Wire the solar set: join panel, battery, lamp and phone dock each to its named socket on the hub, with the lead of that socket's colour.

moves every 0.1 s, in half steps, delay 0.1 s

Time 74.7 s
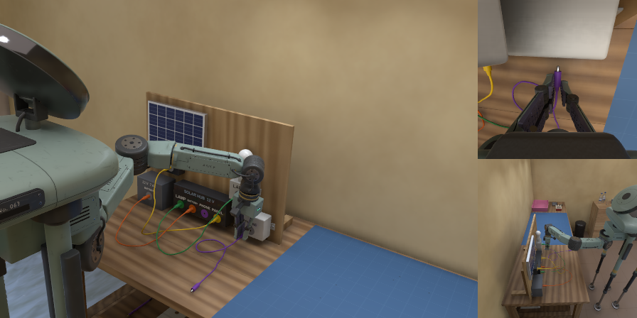C521 R515691570493599514584514447011e429623558

R510500515
R509500513
R509500513
R509500513
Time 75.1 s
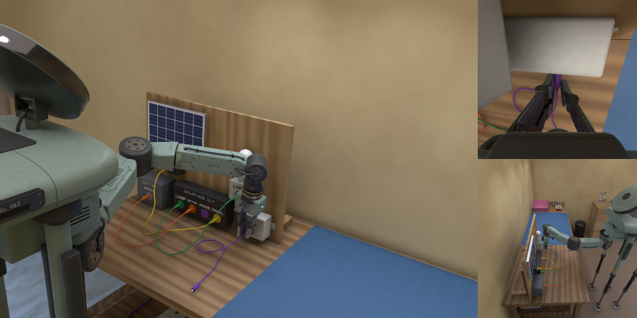C521 R517691573493599515584514448011e431624558

R511500517
R513500520
hold
hold
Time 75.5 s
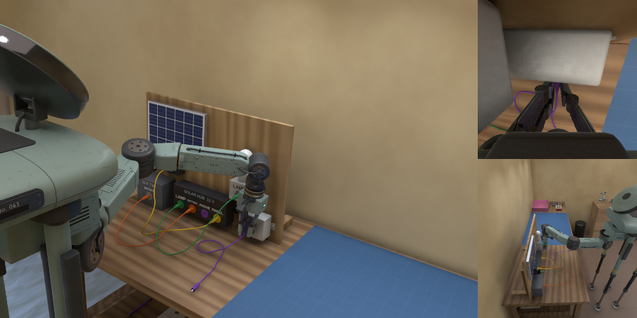C521 R518691574492599513584514447011e433625558

R503500505e495490498
R498500501
hold
R498500501
